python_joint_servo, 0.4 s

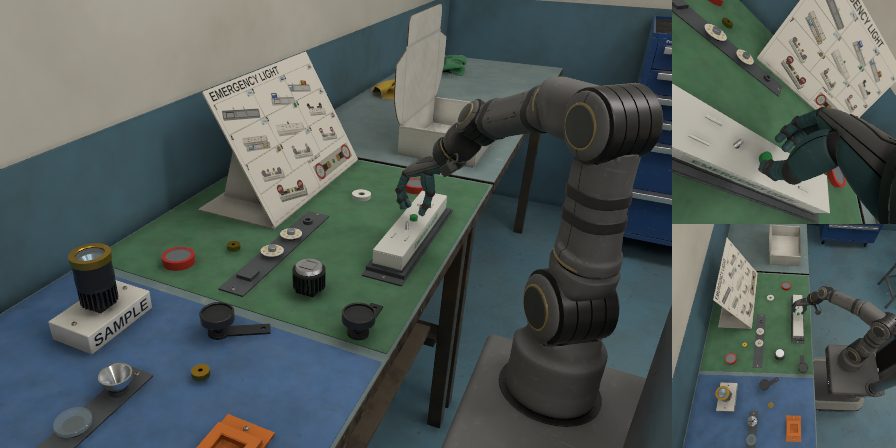R joints 53 -7 5 121 33 39 -54, 366 -233 854, 0 0 -100, 97 -25 0, 28, tips 19 22 105, 21 64 106, 5 61 106. Torso joints 352. Base. Camera 59 757 1357, 38 -80 -47, -90 -44 1
arm.servo_j([0.930, -0.131, 0.095, 2.120, 0.580, 0.674, -0.948])
arm.gripper.move(0.028)
arm.move_thumb(0.019, 0.022, 0.105)
arm.move_index(0.021, 0.064, 0.106)
arm.move_middle(0.005, 0.061, 0.106)
torso.move(0.352)
base.move(0.000, 0.000, 0.000)

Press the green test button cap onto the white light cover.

arm.gripper.move(0.022)
arm.move_thumb(0.047, 0.088, 0.062)
arm.move_index(0.022, 0.117, 0.085)
arm.move_middle(0.003, 0.123, 0.090)
